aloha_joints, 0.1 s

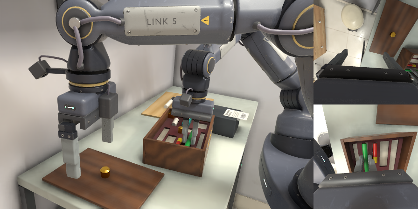R joints -20 49 33 88 -40 68 -20, 416 86 78, 0 4 -100, 100 -5 0, 14. L joints 4 36 -12 54 -13 86 -13, 562 379 177, 0 0 -100, 0 -100 0, 110. Torso joints 369. Base. Camera 361 716 416, 23 -91 -35, -96 -26 5
[0.069, 0.622, -0.207, 0.950, -0.220, 1.498, -0.227, 1.00, -0.345, 0.862, 0.572, 1.533, -0.700, 1.194, -0.342, 0.13, 0.369, 0.000, 0.000, 0.000]

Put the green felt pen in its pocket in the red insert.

[0.068, 0.622, -0.207, 0.950, -0.220, 1.498, -0.227, 1.00, -0.339, 0.862, 0.571, 1.541, -0.702, 1.179, -0.342, 0.10, 0.369, 0.000, 0.000, 0.000]
